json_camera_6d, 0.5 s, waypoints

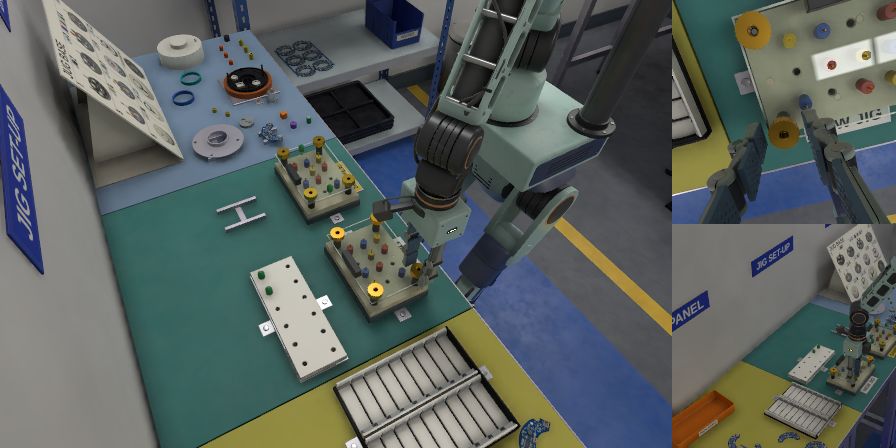R 145 74 811, -1 64 77, -46 -69 57, 37. Base. Camera 756, 0 -64 -77
{"arm": {"position": [0.145, 0.074, 0.811], "rotation": [-0.890, 0.347, -0.297, -0.457, -0.686, 0.567], "gripper": 0.037}, "base": [0.000, 0.000, 0.000]}

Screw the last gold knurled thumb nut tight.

{"arm": {"position": [0.145, 0.074, 0.811], "rotation": [-0.018, 0.768, -0.641, -1.000, -0.016, 0.010], "gripper": 0.037}, "base": [0.000, 0.000, 0.000]}
